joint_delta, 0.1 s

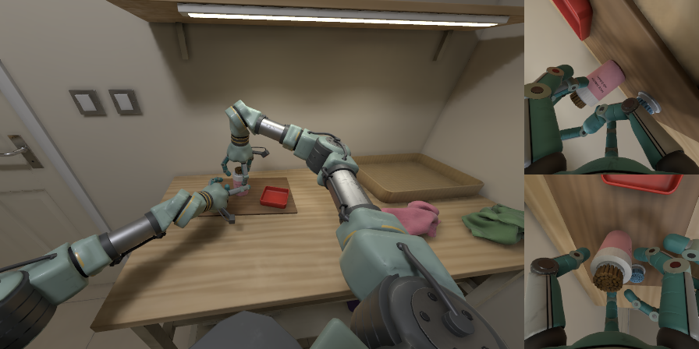R joints 95 47 -78 78 -140 121 63, 604 -363 96, 20 -5 -98, -25 96 -10, 71, tips 0 -44 147, 38 22 146, -38 22 147. L joints 81 -4 -89 78 -144 37 -150, 568 -302 58, 42 -80 -43, -20 38 -90, 92, tips 0 -27 99, 58 -34 147, -58 -34 147. Torso joints 247. Base. Head -39 31. Camera 96 -59 455, 66 -54 -52, -63 -77 0

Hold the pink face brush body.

R531459457393529550416501t500500500i500500500m500500500 L482438489392500460503499t500500499i500500500m500500500 B500500500
